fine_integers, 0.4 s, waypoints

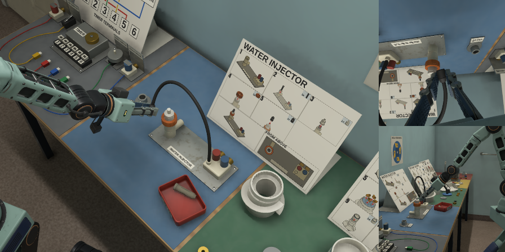R 511 -270 154, 64 -33 -69, 33 93 -14, 21. Base. Camera -175 -672 1149, 55 21 -81, 37 -93 0
51055,-26955,15409,3262,23367,-3368,2079,0,0,0

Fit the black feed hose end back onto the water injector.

52113,-28773,17381,3410,20416,-3203,46,12,-8,0
